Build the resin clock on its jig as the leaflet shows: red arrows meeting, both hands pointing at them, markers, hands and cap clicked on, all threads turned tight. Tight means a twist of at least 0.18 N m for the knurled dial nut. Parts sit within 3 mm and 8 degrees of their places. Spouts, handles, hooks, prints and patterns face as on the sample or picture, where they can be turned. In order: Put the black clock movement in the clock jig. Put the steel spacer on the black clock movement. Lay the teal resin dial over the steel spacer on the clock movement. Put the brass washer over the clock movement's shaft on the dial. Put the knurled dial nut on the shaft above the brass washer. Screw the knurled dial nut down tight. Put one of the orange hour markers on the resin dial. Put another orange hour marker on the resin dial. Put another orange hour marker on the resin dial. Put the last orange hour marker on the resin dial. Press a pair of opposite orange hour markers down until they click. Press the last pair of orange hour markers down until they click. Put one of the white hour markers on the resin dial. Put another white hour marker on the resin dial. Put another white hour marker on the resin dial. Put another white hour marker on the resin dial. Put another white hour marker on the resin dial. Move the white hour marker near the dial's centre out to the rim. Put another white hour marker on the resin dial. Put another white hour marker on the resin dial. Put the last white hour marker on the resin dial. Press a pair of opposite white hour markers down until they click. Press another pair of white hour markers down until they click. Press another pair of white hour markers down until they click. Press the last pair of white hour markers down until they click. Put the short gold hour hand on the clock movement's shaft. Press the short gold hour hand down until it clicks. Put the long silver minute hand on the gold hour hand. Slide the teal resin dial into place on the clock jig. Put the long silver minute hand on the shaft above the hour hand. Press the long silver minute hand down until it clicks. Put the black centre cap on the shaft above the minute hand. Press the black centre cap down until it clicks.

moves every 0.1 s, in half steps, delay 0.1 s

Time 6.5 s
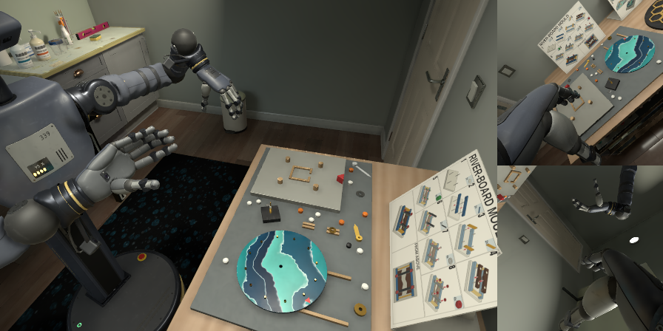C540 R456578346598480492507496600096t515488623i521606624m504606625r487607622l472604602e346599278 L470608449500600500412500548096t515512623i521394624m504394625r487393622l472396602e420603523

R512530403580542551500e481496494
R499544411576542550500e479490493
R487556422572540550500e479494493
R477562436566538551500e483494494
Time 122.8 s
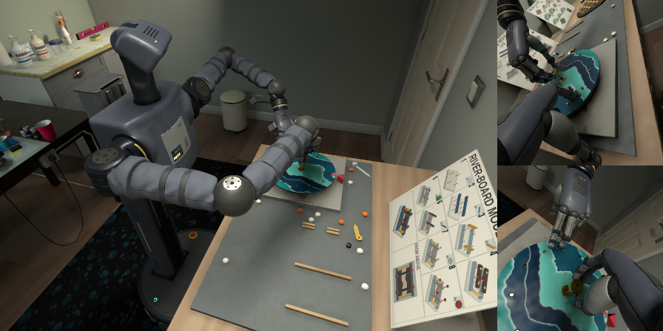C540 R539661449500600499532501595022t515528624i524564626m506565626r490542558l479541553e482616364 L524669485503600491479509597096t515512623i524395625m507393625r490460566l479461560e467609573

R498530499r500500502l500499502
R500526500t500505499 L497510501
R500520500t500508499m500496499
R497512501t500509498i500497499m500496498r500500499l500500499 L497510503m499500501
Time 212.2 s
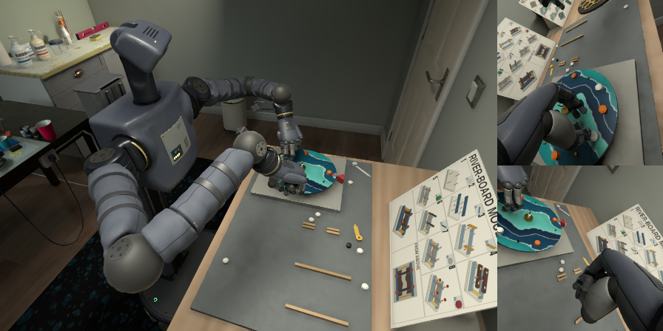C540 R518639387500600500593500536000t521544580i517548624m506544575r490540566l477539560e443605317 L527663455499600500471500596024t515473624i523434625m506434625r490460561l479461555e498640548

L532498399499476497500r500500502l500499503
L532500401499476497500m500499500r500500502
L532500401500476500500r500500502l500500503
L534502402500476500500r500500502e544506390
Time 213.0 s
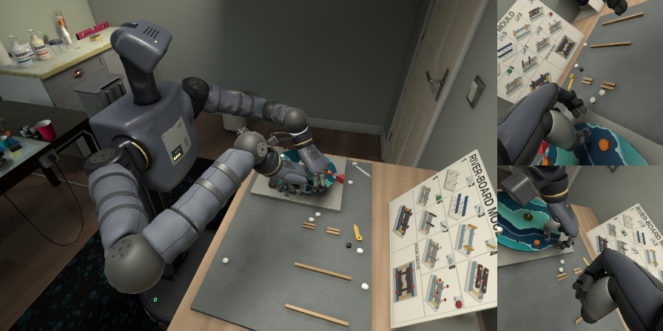C540 R518639387500600500593500536000t521544580i517548624m506544575r490540566l477539560e443605317 L541663415500600500442500581026t515473624i523433625m506433625r490460565l478461559e515645509

L520544445499488497500
L509540471
L502526492
hold
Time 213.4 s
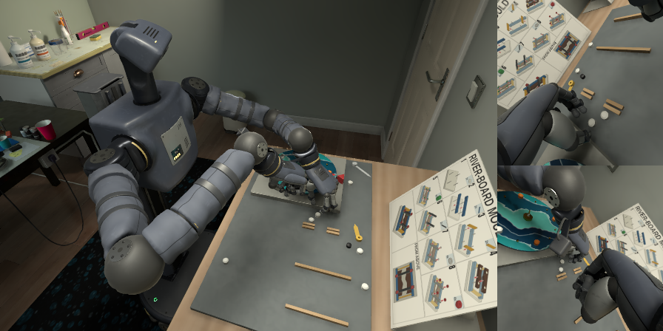C540 R518639386500600500593500536000t521544580i517548624m506544575r490540566l477539560e443605317 L546672401501600500434500575026t515473624i523433625m506433625r490460566l478461559e515648496

L499502502
hold
L498504499
L497516501499500502500
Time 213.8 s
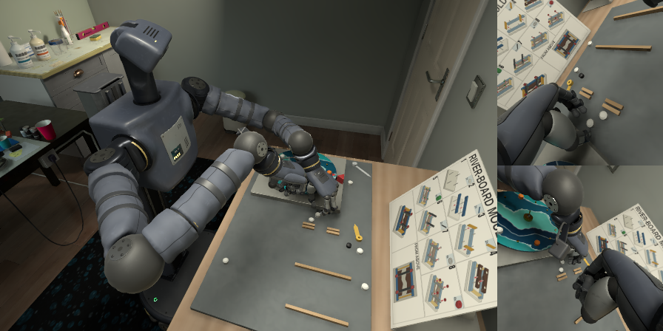C540 R518639387500600500593500536000t521544580i517548624m506544575r490540566l477539560e443605317 L546672401501600500434500575026t515473624i523433625m506433625r490460566l478461559e515648497

L497530501t500496500i500503500m500503500
L499534502i500504500
L497528501t500496500m500504500
L497516501t500496500i500504500m500504500
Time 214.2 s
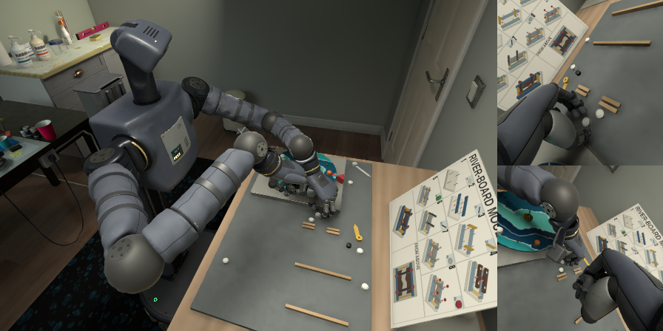C540 R518639387500600500593500536000t521544580i517548624m506544575r490540566l477539560e443605317 L546677401500600500434500575021t515471624i523435625m506435625r490460566l478461559e514651497

Li500504500
Lt500496500m500504500
Lt501496499i500501500m500501500
Lt501489497i499504499m500504499r500499498l501500498
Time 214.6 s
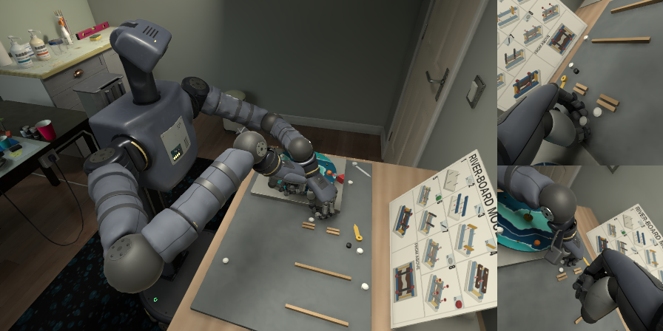C540 R518639387500600500593500536000t521544580i517548624m506544575r490540566l477539560e443605317 L546679401500600500434500575014t515468624i523440625m506439625r490460566l478461559e514651497

L497502501t502482494i499507497m500506497r500500497
L497484501m500507497l501499497
L499462504i499507497r500500497
L497436522r500500497l501500498
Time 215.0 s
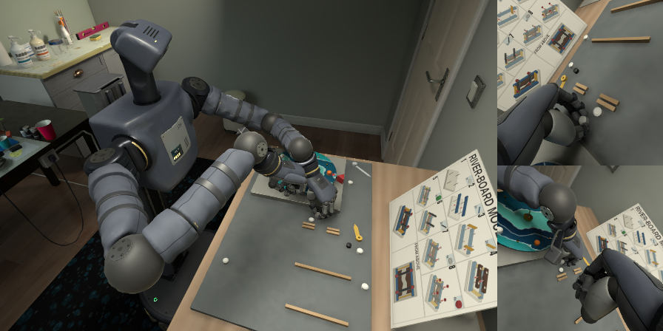C540 R518639387500600500593500536000t521544580i517548624m506544575r490540566l477539560e443605317 L546677402500600500434500575009t515464623i524441624m506441624r490460563l479460557e515650497

L493428548t501487496l500500498
L491446579r500500497l500500498
L490472598e495488582
Re505498504 L491490585r500499497l500499498
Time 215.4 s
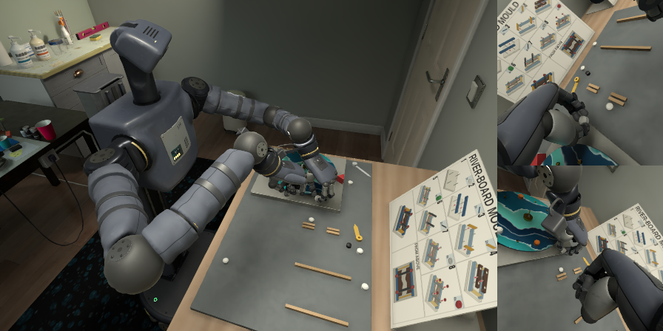C540 R518639386500600500593500536000t521544580i517548624m506544575r490540566l477539560e443605317 L545664414500600500434500575009t515464624i524441624m506441624r490460559l479460554e515646510

L494494559
L495498530
Lr499499499l500499498
hold
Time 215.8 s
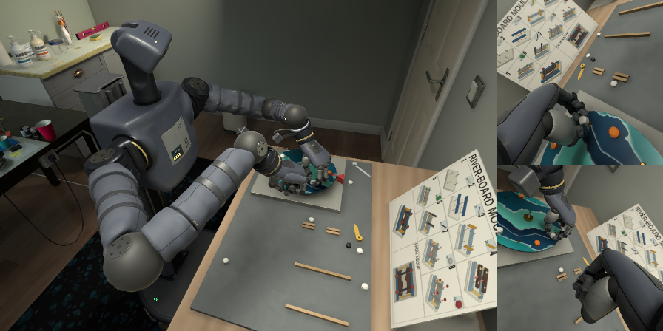C540 R518639387500600500593500536000t521544580i517548624m506544575r490540566l477539560e443604317 L544663425500600500434500575009t515464624i524441624m506441624r490459557l478459552e514645517

hold
L496506499r500499499
L494512498
L494518498
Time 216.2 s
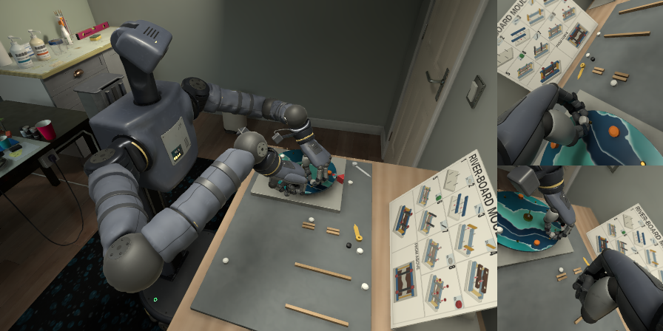C540 R518639387500600500593500536000t521544580i517548624m506544575r490540566l477539560e443604317 L544664424500600500434500575009t515464624i524441624m506441624r490458556l478458551e513645517

L496518501
L497516501
L499514502
L497510501
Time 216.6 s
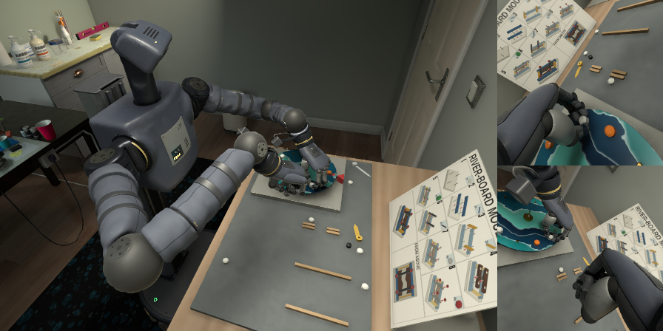C540 R518639387500600500593500536000t521544580i517548624m506544575r490540566l477539560e443604317 L544667424500600500434500575009t515464624i524441624m506441624r490458556l478458551e513647518

hold
hold
R490494493500496500500 Lt500493498i499504499m500503499
R480486483500492500500 Lt500499500i500500501m500501500
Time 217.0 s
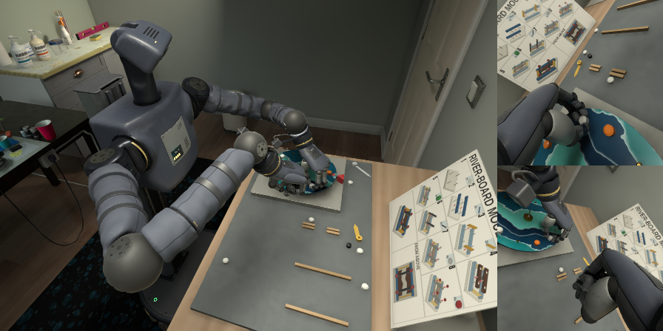C540 R518639387500600500593500536000t521544580i517548624m506544575r490540566l477539560e442604316 L544668424500600500434500575009t515464624i524441624m506441624r490458556l478458551e513647518

R464486469501482498500 Lt500501500i500498500m500498500
R452492459500474500500 L498500499t500503500i500497500m500497500
R446496451500468500500 L498490499500496500500t500504500i500496500m500496500
R444498451500466500500 L497480495500490500500t500506500i500495500m500495500r500501502l500501501
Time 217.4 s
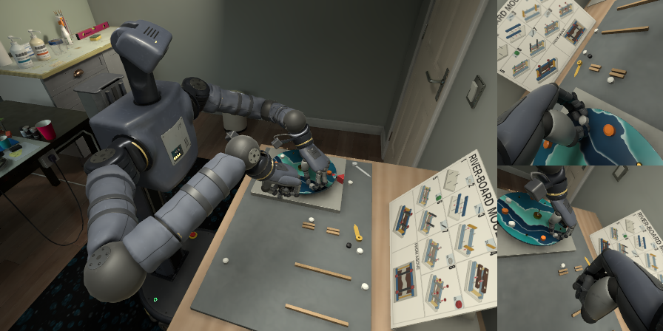C540 R510636379500600500587500550000t521544580i517548624m506544575r490540566l477539560e431607311 L544667424500600500434500575014t515467624i524438625m506439624r490458556l478458551e513647517

R443500450500466500500 L494480479500480500500t500505500i500497500r500503503l501503503
R443502450500466500500 L491488462500472500500t500504500i500498500m500497500r500501506l500501504
R445506449500468500500 L491496451500466500500m500498501r500501504l500501503
R450510452500470500500e452512491 L489498448501466498500i500499501r500500503l500501506
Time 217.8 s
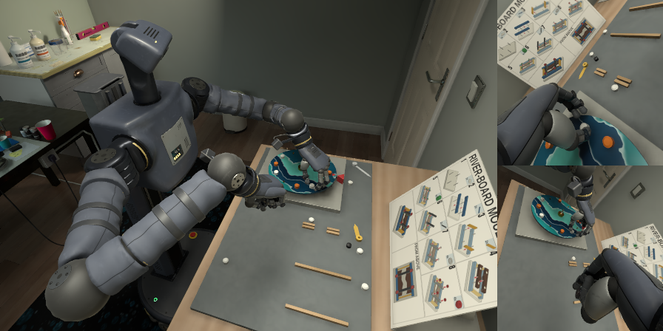C540 R499636369501600500572499570000t521544580i517548624m506544575r490540566l477539560e416611307 L543664418499600500423500563024t515472624i524434625m506434624r490460560l478460554e515646507

R461514464499480502500e468504496 L489500448501466498500r500500502
R472514476499490502500 L489502448500464500500i500499500r500500502l501500504
R485510489 L491510451500464500500r500500502
L491514451500466500500r500500502
